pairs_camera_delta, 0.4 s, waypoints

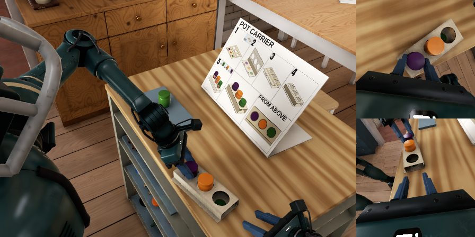R 188 254 781, -56 -8 83, 77 -42 48, 36. L 34 143 908, 46 70 55, -12 66 -74, 43. Camera 769, 0 -74 -68

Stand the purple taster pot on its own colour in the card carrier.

R: position x=+0 y=+0 z=+0 | L: position x=+0 y=-1 z=+1 rotation rx=+0.0 ry=+0.0 rz=-0.1 grip=+14
